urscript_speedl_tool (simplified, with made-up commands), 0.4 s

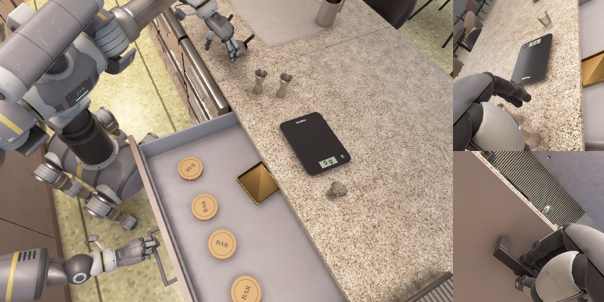R -191 861 140, 53 83 20, 77 -56 30, 0, tips 14 37 103, 21 48 106, 6 49 106, -9 36 47, -18 35 42. L 5 565 662, 1 100 -1, -88 1 48, 81, tips 13 8 104, 20 -85 105, 5 -87 105, -9 -33 56, -18 -33 50. Camera 1705, 4 87 49, 100 -4 0

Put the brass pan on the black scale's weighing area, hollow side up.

right: speedl(in_tool([0.000, 0.000, 0.000, 0.00, 0.00, 0.00]), a=5)
right: rq_move(255)
right: set_thumb([0.000, 0.000, 0.000])
right: set_index([0.000, 0.000, 0.000])
right: set_middle([0.000, 0.000, 0.000])
right: set_ring([0.000, 0.000, 0.000])
right: set_little([0.000, 0.000, 0.000])
left: speedl(in_tool([0.127, -0.105, 0.079, 0.18, -0.03, -0.44]), a=5)
left: rq_move(95)
left: set_thumb([0.001, -0.035, 0.001])
left: set_index([0.000, 0.035, 0.001])
left: set_middle([0.000, 0.035, 0.000])
left: set_ring([0.000, 0.000, 0.000])
left: set_little([0.000, 0.000, 0.000])
